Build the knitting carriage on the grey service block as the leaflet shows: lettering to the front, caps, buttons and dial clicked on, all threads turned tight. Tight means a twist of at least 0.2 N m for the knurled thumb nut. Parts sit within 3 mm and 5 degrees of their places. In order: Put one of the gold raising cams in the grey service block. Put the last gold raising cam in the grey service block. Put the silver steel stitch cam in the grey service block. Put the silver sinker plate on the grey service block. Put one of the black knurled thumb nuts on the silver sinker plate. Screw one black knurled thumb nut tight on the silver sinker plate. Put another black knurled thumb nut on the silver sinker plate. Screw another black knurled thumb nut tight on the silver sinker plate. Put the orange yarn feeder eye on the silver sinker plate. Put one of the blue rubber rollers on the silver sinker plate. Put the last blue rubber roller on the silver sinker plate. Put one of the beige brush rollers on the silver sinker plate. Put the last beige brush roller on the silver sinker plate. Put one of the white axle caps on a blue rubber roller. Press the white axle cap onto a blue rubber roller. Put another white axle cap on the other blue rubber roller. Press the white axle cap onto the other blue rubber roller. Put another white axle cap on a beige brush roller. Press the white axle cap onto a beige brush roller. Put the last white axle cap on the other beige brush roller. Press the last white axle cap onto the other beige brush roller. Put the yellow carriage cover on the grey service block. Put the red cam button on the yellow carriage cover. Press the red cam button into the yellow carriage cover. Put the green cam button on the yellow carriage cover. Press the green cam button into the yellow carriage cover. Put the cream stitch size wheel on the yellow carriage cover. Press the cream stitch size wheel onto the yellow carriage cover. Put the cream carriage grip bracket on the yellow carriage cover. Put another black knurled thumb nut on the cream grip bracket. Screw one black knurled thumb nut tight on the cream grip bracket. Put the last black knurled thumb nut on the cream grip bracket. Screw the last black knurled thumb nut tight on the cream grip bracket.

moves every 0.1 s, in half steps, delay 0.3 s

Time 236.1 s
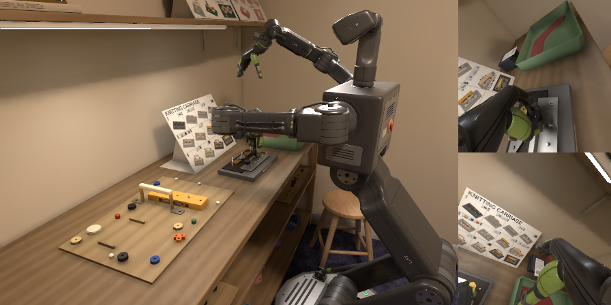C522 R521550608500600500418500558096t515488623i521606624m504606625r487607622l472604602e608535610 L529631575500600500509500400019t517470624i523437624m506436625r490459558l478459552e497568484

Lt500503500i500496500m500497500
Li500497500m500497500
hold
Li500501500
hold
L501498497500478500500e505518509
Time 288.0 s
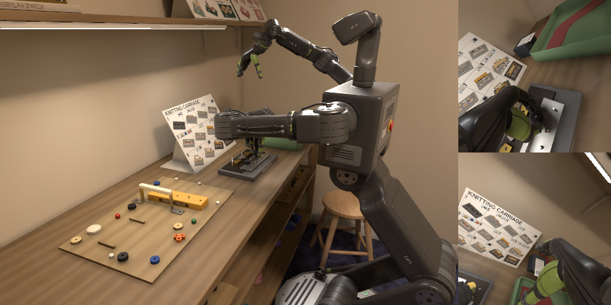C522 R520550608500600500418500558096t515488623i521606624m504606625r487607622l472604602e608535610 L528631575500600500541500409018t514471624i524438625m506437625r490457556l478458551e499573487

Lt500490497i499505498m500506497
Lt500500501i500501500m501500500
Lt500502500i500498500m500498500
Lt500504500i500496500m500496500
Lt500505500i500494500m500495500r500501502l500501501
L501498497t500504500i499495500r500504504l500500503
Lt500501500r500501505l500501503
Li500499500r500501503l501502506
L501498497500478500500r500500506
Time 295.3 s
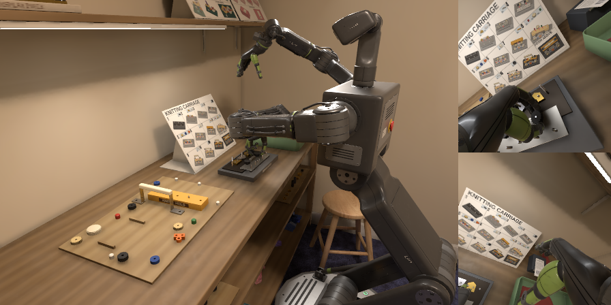C522 R520550608500600500418500558096t515488623i521606624m504606625r487607622l472604602e608535610 L528631575500600500594500466022t515473625i524436626m506435626r490460566l479461560e510577502

L501498497500504500500t504469488i498514495m499514494r500500497l501500497
L501498497500518500500t503473490i498512496m499512495r500500497
L501498497500534500500t503475490l501500497
L500498496500542500500t502476491i498511496m501511496r500500497l500500498
L501498497502542499500i498512496m501510496l500500498
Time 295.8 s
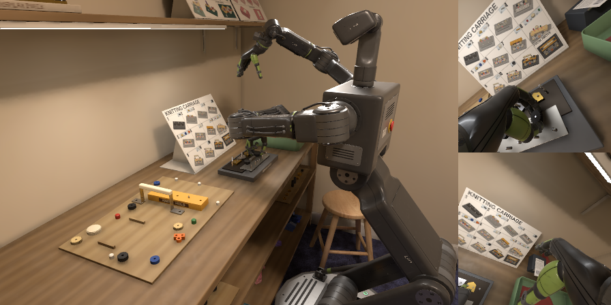C522 R521550608500600500418500558096t515488623i521606624m504606625r487607622l472604602e608535610 L528631575500600500593500463017t515470624i524438625m505437625r490460562l479461556e510578502

L502498499502542499500t499474490i498514495r500499497l500499498e477486471
L502498499500544500500t497472489i498515495m500511495l500499498
L504498500500544500500t495472488i498516494r500499498
L504498500502544499500t493472488r500499498l500499499
L504498500502544499500t492473489m500509496l500499499
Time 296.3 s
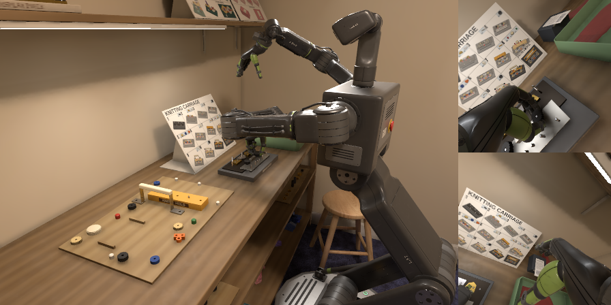C522 R520550607500600500418500558096t515488623i521606624m504606625r487607622l472604602e607535610 L528631575500600500573500431017t522470624i523437625m506439624r490460558l479460553e504575495

L503496498502542499500
L500496496500526500500t491474489i499514495m500512495r499498499l500499499
hold
hold
Lt489474489i498513495
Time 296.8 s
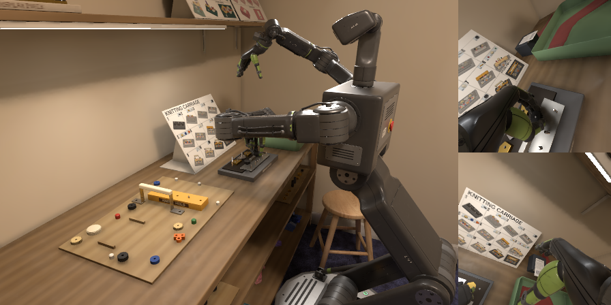C522 R520550608500600500418500558096t515488623i521606624m504606625r487607622l472604602e608535610 L528631576500600500542500409015t522468623i523438625m505438625r490459556l478459551e499574488

hold
Lt494487496i499506498m500506497
Lt501500500i500500501m500501500
Lt500502500i500498500m500498500
Lt499504500i500496500m500496500
Lt498504500i500496499m500495500
hold
Lt498502500i500498500r500501501l500501501
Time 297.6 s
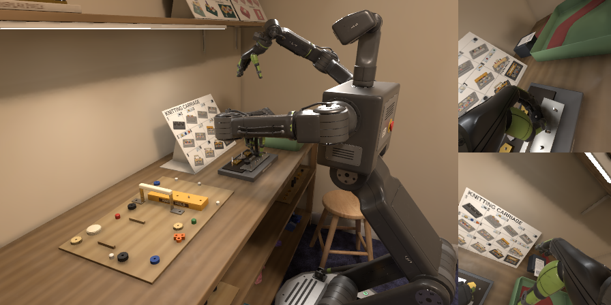C522 R520550608500600500418500558096t515488623i521606624m504606625r487607622l472604602e608535610 L528631575499600500541500409018t524470624i525437626m505437625r490457556l478458551e499574487

Lt496502500m501499500r500501502
L501498497500482500500t495502501i499498501m501499500r500502506l501502505
L501496497500446500500t495502501r500501504l501501504e519504535
L502494499500422500500l501501506
L503496501500414500500t498500500r501502503
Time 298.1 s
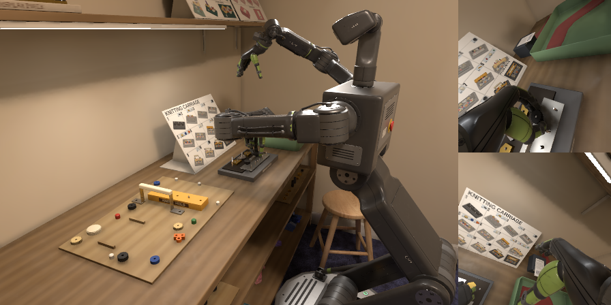C522 R520550608500600500418500558096t515488623i521606624m504606625r487607622l472604602e608535610 L528631575500600500542500409027t520474624i524432625m506432625r490458557l478459552e499574487

L502498499500414500500r500502503l500501504e546514561
L499498498499412503500t499500500r500501503l500500502
L499496498499432503500r500500502
L503498496500466500500
Lr500499501l501500500
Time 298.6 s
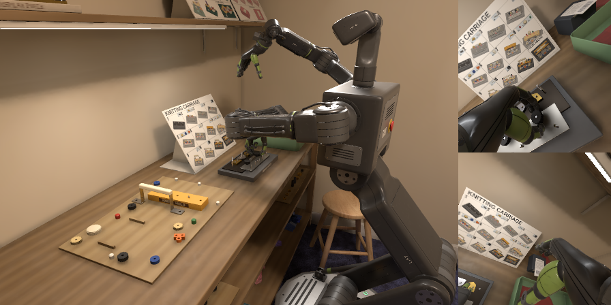C522 R521550608500600500418500558096t515488623i521606624m504606625r487607622l472604602e608535610 L528631575501600500592500460030t516476624i524431626m506431625r490461563l478461559e507577499

Lr500499501
Lr500499501
Lt500495500i500506500m500505500
L500500500
L500502500t500495500i500506500m500505500
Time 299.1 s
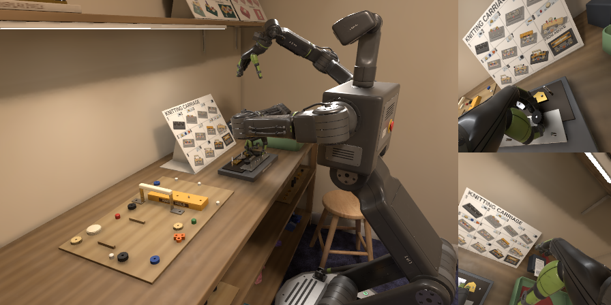C522 R520550607500600500418500558096t515488623i521606624m504606625r487607622l472604602e607535610 L528631575500600500598500482030t515476624i524431626m506431625r490460565l479461559e513579505

Lt499500500i500504500m500505500
Lt501484495i499508497m500506497r500500499l500500499
Lt503469488i498515494m499513494r500500497l500500497
Lt505461482i497518492m499517491
Lt504466485i497516494m499515493r500500497
L500498496500510500500t503473490i498512496m500513495r500500497l501499498
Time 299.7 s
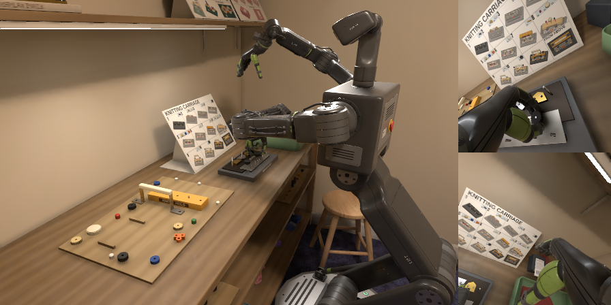C522 R520550608500600500418500558096t515488623i521606624m504606625r487607622l472604602e607535610 L528631576500600500598500482021t515473625i524438626m506436625r490460566l479461559e513579505

L500498496500526500500t503472489i498513495m500514494l501499498
L500498496500538500500t503470488i498515495r500500497l501499498
L500498496500542500500t500476491i498512496m500511495r500500497l500500498e474484473
L501498497500542500500t498478492i497511496m500510496l500500498
L501498497500542500500t496476491i497512496m500510496r500499497l500500498
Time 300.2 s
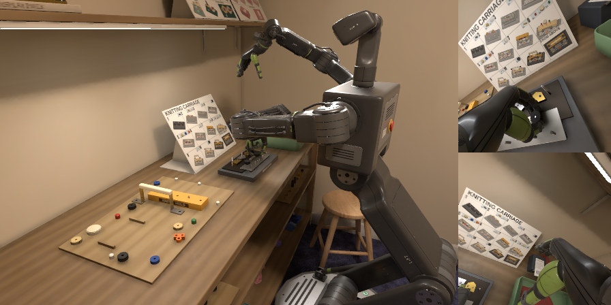C522 R521550608500600500418500558096t515488623i521606624m504606625r487607622l472604602e607535610 L528631576500600500596500473017t517470624i524438625m506437625r490460561l479460555e512579504

L501498497502544499500t495475491m500510496l500499498
L501498497502544499500t493474490i498514495m500510496
L502498499502544499500i498515495m501510496r499499499
L502498499500544500500t492474490m501509496r499498499l500499499
L503496498500534500500t491475490m501508496e486490478
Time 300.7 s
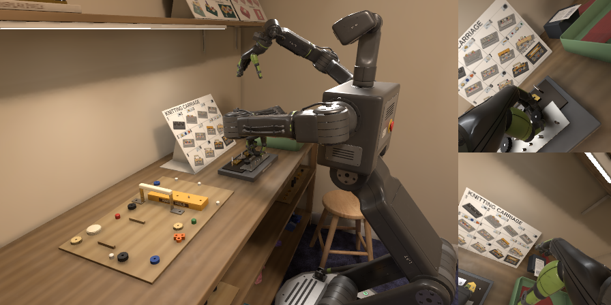C522 R520550608500600500418500558096t515488623i521606624m504606625r487607622l472604602e607535610 L528631575500600500579500439017t522470624i524437625m505439624r491459557l479459552e505576496

L504496500502518499500
Lt489476491i498515495m501506497
Lt488477491
hold
Lt494488497i499507498m500504499
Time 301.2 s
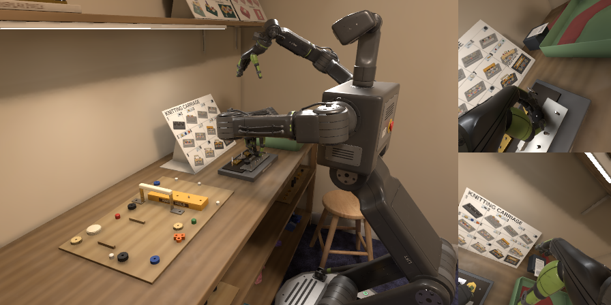C522 R520550608500600500418500558096t515488623i521606624m504606625r487607622l472604602e608535610 L528631575500600500556500417017t522470624i524437626m505440624r490457556l478458551e501574490

Lt501500500i499500500m500501500
Lt501502500i500498500m500498500
Lt500504500i500496500m500496500
Lt497505500i500494500m500494500r500501502l500501501
Lt495504500i500495500m501494500r500503503l501503503
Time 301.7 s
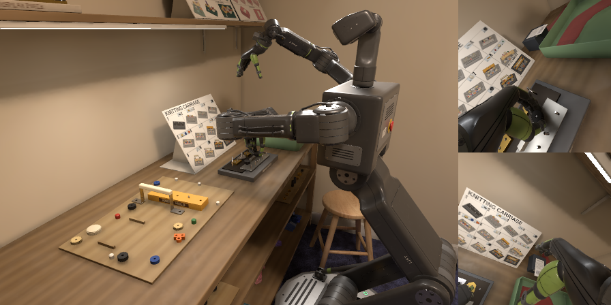C522 R520550608500600500418500558096t515488623i521606624m504606625r487607622l472604602e608535610 L528631575500600500556500417019t522471624i524435626m505439624r490457556l478458551e500574490

Lt495502500i500498499r500502506l500502504
Lt495501500r500501504l501502506
L498498497500482500500i500501500m500500501r500500503
L498496497500450500500t497500500r500500502l501500504
L502494499500428500500t499500500r500500502l500500502e537510555
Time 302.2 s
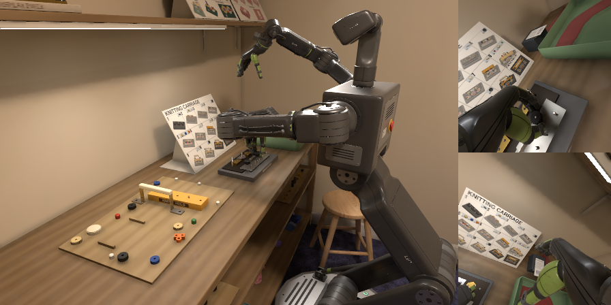C522 R521550608500600500418500558096t515488623i521606624m504606625r487607622l472604602e608535610 L529631576500600500555500417030t518475624i524430625m506430625r490460560l478460554e501574490

L502496499498418501500r500500502l500500502
L499498498498418501500r500500502
L499500498500418500500r500500502e552518556
L501502497501436502500r500500502
L501500497499470503500
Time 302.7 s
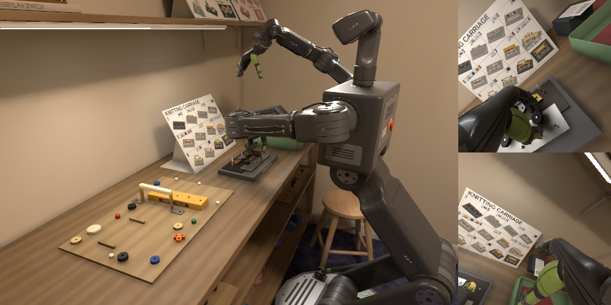C522 R521550608500600500418500558096t515488623i521606624m504606625r487607622l472604602e608535610 L528631576500600500591500458030t515476624i524431626m506431626r490460564l478461559e507576499

hold
hold
hold
hold
L501498497
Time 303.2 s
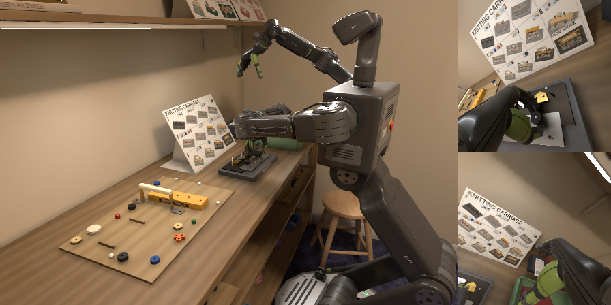C522 R520550608500600500418500558096t515488623i521606624m504606625r487607622l472604602e607535610 L528631576500600500600500493030t515476624i524431626m506431626r490460566l479461560e515579507

Lt500495500i500506500m500506500
hold
Li500506499
Lt500501500i500506500m500506500
Li500506500m500501500
Lt501491498i499503499m500504498
Lt503473492i498509496m500510495r500500498l500500498
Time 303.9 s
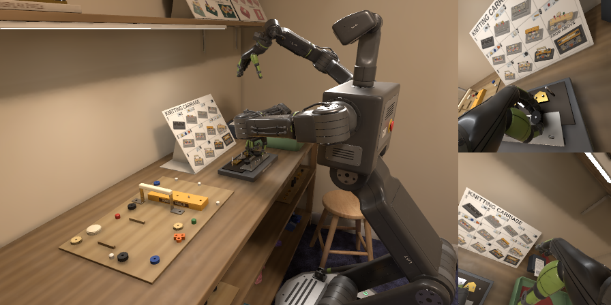C522 R520550608500600500418500558096t515488623i521606624m504606625r487607622l472604602e607535610 L528631575500600500600500493022t515473624i524436626m506436626r490460566l479461560e515579507

Lt505461483i497515492m499517491r500500497l501500497
L501498497500510500500t504463484i497516493
L501498497500526500500t504463483i497518493m499519491r500500497l501499497
L500496496502538499500i496519493r500500497
L501498497502542499500t504463482i496520492l501500498e472484474
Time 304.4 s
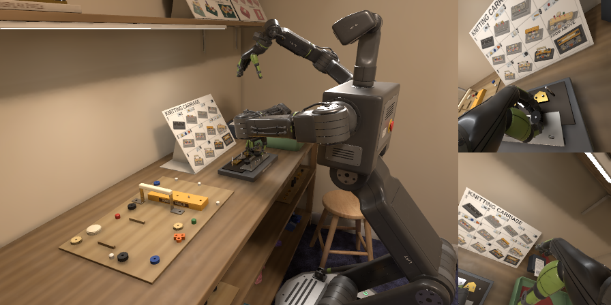C522 R520550608500600500418500558096t515488623i521606624m504606625r487607622l472604602e607535610 L528631575500600500600500493018t515471624i524439625m506437625r490460564l479461558e515579507

L499498498500532500500t502460480i496523490m501519490r500500497l500500498
L501498497500516500500l500500498
Lt498460480m502517491r500499497l500500498
Li495521491m503518491l500499498
L499496498
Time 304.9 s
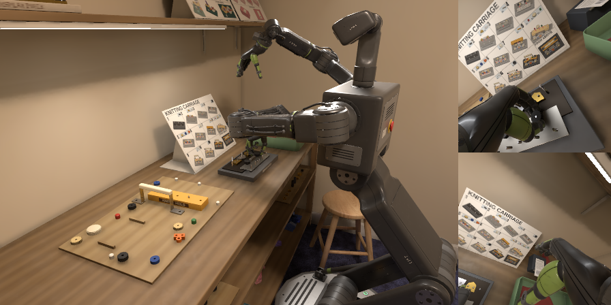C522 R520550607500600500418500558096t515488623i521606624m504606625r487607622l472604602e607535610 L528631575500600500593500464016t520470624i523437625m503440624r490460560l479460555e510577502

L500496500500510500500
L501498497500528500500t497461480m497521489r500499499l500499499
L502498495500532500500
L500498496500518500500
Lt497463481m505522488r499499499
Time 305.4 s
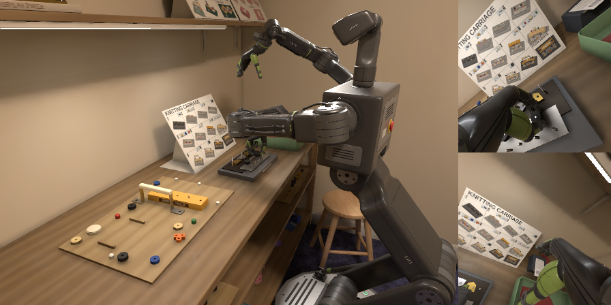C522 R520550608500600500418500558096t515488623i521606624m504606625r487607622l472604602e607535610 L528631576500600500591500460016t519470624i524440625m509437626r490459557l479459552e509577501

hold
Lt497463481i497516493m505523487r499499499
L495498491500508500500m500523488
L497498490500528500500
L497498490500532500500
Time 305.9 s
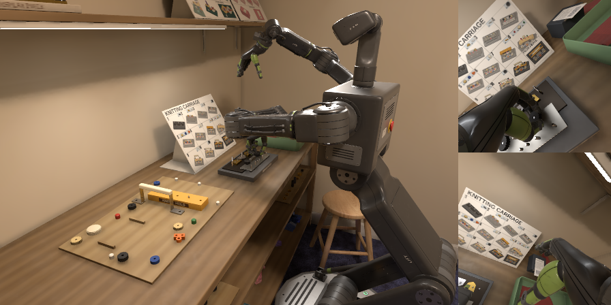C522 R521550608500600500418500558096t515488623i521606624m504606625r487607622l472604602e607535610 L529631576500600500584500446014t518468624i524442624m504437626r490458556l478458551e507576499

Lt495463481m493522489r500499500
hold
L494498490498500501500
Li498514494m497525488
hold
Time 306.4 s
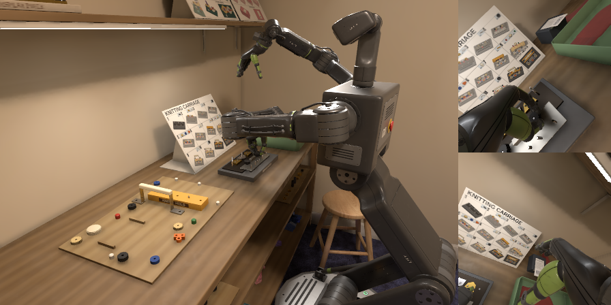C522 R520550608500600500418500558096t515488623i521606624m504606625r487607622l472604602e607535610 L529631577500600501574500433013t518467623i522443624m511436625r489457556l478458551e504576495

L490498487498508501500
L490498487498526501500
L489498488498530501500
L486496487t503465481i499513493m493522489
hold
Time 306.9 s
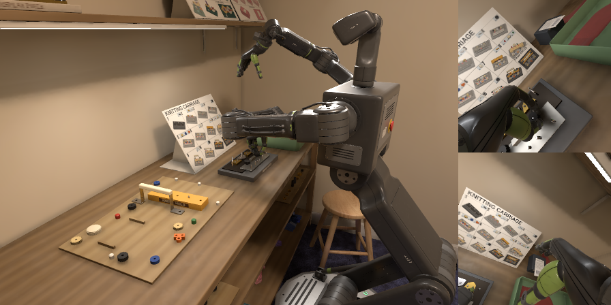C522 R521550608500600500418500558096t515488623i521606624m504606625r487607622l472604602e607535610 L530631577500600501571501430011t517466623i522444624m512436626r490457556l478458551e504576495

L484498488498498501500
L485500485t499475486i497511496m499526488
Lt498480489i497511496m501523489
Lt495497499i499501500m501511495r500500503l501501503
Lt492516504i501490501m497499498r501504506l501502507
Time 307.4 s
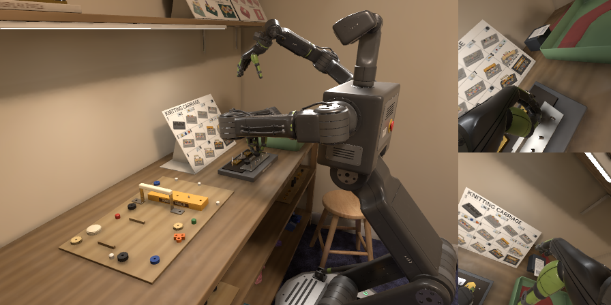C522 R521550608500600500418500558096t515488623i521606624m504606625r487607622l472604602e607535610 L530631577500600501560501420000t522453619i524447622m504436626r490457556l478458551e502575492

Lt490523505i501486501m496493499r500502505l500501505
Lt488527506m498493499l500501503
Lt486529506i499493501m498494500r500500502l500500502
Lt484524502m499498500r500500502
Lt495507500r500500502
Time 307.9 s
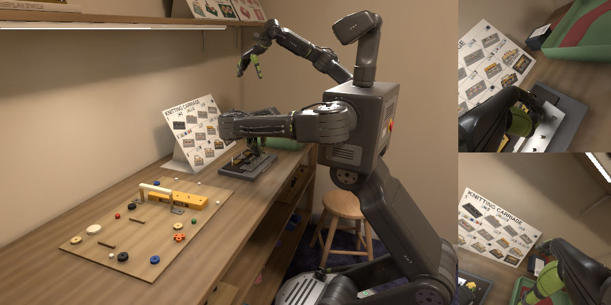C522 R520550608500600500418500558096t515488623i521606624m504606625r487607622l472604602e607535610 L529631577500600501561501420005t526456619i525437625m507434625r490460561l479460556e501575491

Lt500502500r500500502l500500501
Lt504494500r500500502
Lt505493500r500500502
Lt506492500l501501501
Lt506494500
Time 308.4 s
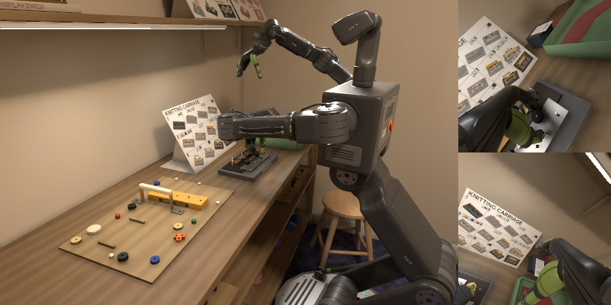C522 R520550607500600500418500558096t515488623i521606624m504606625r487607622l472604602e607535610 L528631575500600500561500421039t510484624i524430626m506430625r490459564l478460559e501575491

Lt505497500
Lt502499500
L501496497500484500500t499501500e508496514
L501494497500456500500t498502500
L500494500500436500500
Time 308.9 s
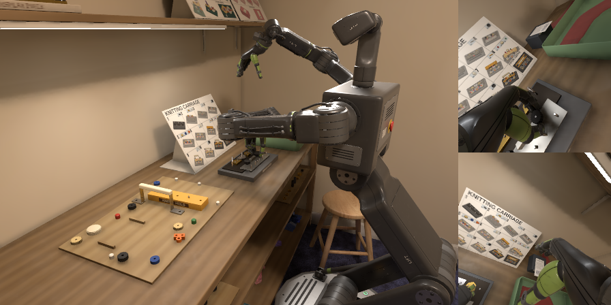C522 R520550608500600500418500558096t515488623i521606624m504606625r487607622l472604602e608535610 L528631575500600500561500421029t516474624i524430626m506430625r490459566l479461560e501575491

L500496500500426500500e542512555
L499498498498422501500
L499500498499424503500
L501500497501442502500
L501500497500472500500
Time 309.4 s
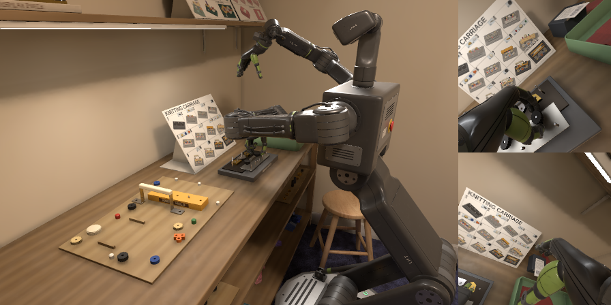C522 R520550608500600500418500558096t515488623i521606624m504606625r487607622l472604602e608535610 L528631576500600500592500460031t515476624i524430626m506430625r490459566l479461560e510577503

hold
hold
hold
hold
Lt500495500i500506500m500505500
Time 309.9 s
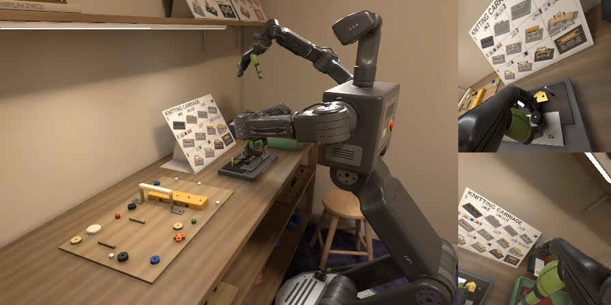C522 R520550608500600500418500558096t515488623i521606624m504606625r487607622l472604602e607535610 L528631576500600500600500493031t515476624i524430626m506430625r490459566l479461560e515580507

L501498497m500510500
Li500506500m500504500
Lt500496500i500505500m500505500
Lt500492498i500504499m500503498l500500499
Lt502477492i498511496m500511495r500500497l500500498
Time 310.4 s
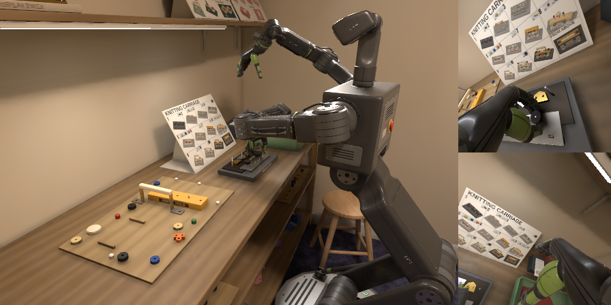C522 R520550608500600500418500558096t515488623i521606624m504606625r487607622l472604602e607535610 L528631576500600500600500493022t515473624i524435626m506435626r490459566l479461560e515580507

Lt503471489i498513495m500513494l501500497
Lt503474490r500500497
Lt503474490i498513495m499514494r500500497l501499497
Lm499513495r500500497
Lt502475491i498512496l500500498
Lt502476491r500500497l500500498
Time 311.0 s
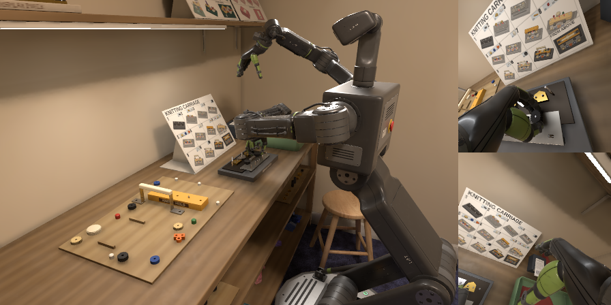C522 R520550608500600500418500558096t515488623i521606624m504606625r487607622l472604602e607535610 L528631575500600500600500493018t515470624i524438625m507436625r490460563l479461557e515580507

L501498497500504500500t502477492i498511497m500512496l500500498
L501498497500520500500t502478493m500511496r500499497l500499498e489490492
L501498497500536500500t502479493i498510497l500499498
L501498497502544499500
L502498499502546499500t499478492i498512496r500499499l500499499
L502498499500548500500t498476491i498513495l500499499
